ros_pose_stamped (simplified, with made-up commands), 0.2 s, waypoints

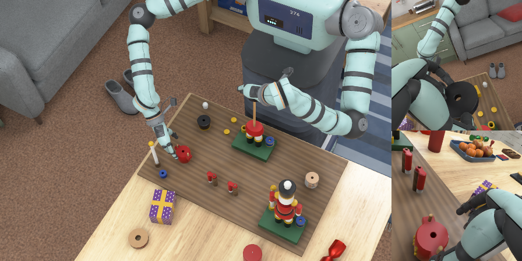R 536 -207 94, -20 34 -92, 86 51 0, 47, tips 12 -1 104, 13 80 105, 5 37 62. L 369 16 341, -41 -9 -91, -23 97 1, 30, tips 13 -10 91, 13 -68 92, 5 -38 53. Base. Camera 1243 452 1755, -41 -32 -85, -50 86 -9
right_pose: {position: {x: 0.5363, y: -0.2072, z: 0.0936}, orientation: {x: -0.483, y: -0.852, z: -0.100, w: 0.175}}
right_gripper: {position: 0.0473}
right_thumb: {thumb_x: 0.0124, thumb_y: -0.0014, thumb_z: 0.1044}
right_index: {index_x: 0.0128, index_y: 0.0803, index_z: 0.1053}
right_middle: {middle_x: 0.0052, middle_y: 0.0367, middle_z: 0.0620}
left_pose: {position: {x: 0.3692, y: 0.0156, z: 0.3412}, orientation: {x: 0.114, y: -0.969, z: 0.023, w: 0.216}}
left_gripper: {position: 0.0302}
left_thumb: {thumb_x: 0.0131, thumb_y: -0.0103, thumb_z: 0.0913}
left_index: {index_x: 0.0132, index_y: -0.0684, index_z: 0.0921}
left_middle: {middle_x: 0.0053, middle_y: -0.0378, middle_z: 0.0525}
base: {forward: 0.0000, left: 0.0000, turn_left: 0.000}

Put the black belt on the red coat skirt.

right_pose: {position: {x: 0.5356, y: -0.2062, z: 0.0935}, orientation: {x: -0.483, y: -0.852, z: -0.100, w: 0.175}}
right_gripper: {position: 0.0468}
right_thumb: {thumb_x: 0.0124, thumb_y: -0.0013, thumb_z: 0.1044}
right_index: {index_x: 0.0129, index_y: 0.0806, index_z: 0.1053}
right_middle: {middle_x: 0.0053, middle_y: 0.0360, middle_z: 0.0613}
left_pose: {position: {x: 0.3621, y: 0.0107, z: 0.3226}, orientation: {x: 0.080, y: -0.973, z: 0.014, w: 0.217}}
left_gripper: {position: 0.0159}
left_thumb: {thumb_x: 0.0132, thumb_y: -0.0177, thumb_z: 0.0903}
left_index: {index_x: 0.0139, index_y: -0.0611, index_z: 0.0909}
base: {forward: 0.0005, left: 0.0004, turn_left: 0.000}
